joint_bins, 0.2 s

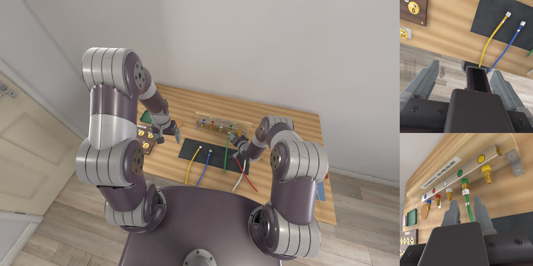R joints -1 54 54 70 -21 -53 44, 542 -113 115, 76 31 -58, -10 -82 -56, 28. L joints 6 18 27 113 0 22 -6, 379 220 282, 0 0 -100, 0 -100 0, 94. Torso joints 930. Camera 13 11 942, 54 8 -84, 15 -99 0

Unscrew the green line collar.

137 153 118 109 104 117 159 76 128 128 128 128 128 128 128 255 128
